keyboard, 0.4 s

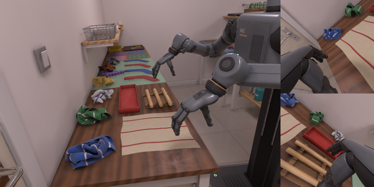R 119 363 1067, 0 100 0, -100 0 -5, 96, tips 17 -13 122, 29 106 123, 6 107 125, -18 107 121. L 150 363 522, 1 100 -1, 100 -1 4, 96, tips 17 13 122, 29 -106 123, 6 -107 125, -18 -107 121. Base. Camera 1325, -3 41 91, 100 8 0

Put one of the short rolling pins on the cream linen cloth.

R> f6 s1 x9 thumb 0 9 2 index -1 -9 1 middle 0 -10 0 ring 1 -10 0
